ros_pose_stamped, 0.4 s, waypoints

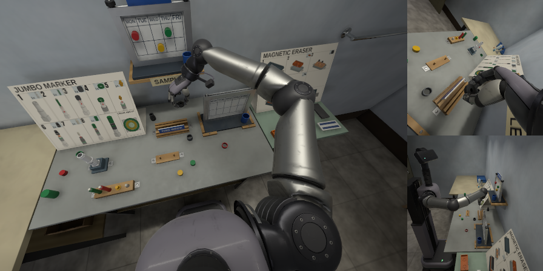R 522 -5 1006, 0 0 -100, -12 99 0, 20, tips 13 23 105, 20 55 105, 5 55 105, -8 35 49. Base. Head -12 59. Camera 118 -15 1409, 50 -10 -86, -20 -98 0
pose: {position: {x: 0.5225, y: -0.0051, z: 1.0064}, orientation: {x: 0.060, y: -0.998, z: -0.001, w: 0.000}}
gripper: {position: 0.0198}
thumb: {thumb_x: 0.0134, thumb_y: 0.0227, thumb_z: 0.1049}
index: {index_x: 0.0200, index_y: 0.0549, index_z: 0.1054}
middle: {middle_x: 0.0053, middle_y: 0.0553, middle_z: 0.1054}
ring: {ring_x: -0.0081, ring_y: 0.0352, ring_z: 0.0492}
base: {forward: 0.0000, left: 0.0000, turn_left: 0.000}
head: {pan: -0.206, tilt: 1.028}

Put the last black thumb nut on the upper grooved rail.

pose: {position: {x: 0.5581, y: -0.1210, z: 1.0311}, orientation: {x: 0.222, y: -0.975, z: -0.001, w: -0.001}}
gripper: {position: 0.0048}
thumb: {thumb_x: 0.0134, thumb_y: 0.0307, thumb_z: 0.1029}
index: {index_x: 0.0190, index_y: 0.0519, index_z: 0.1044}
middle: {middle_x: 0.0052, middle_y: 0.0524, middle_z: 0.1045}
ring: {ring_x: -0.0081, ring_y: 0.0347, ring_z: 0.0499}
base: {forward: 0.0000, left: 0.0001, turn_left: 0.000}
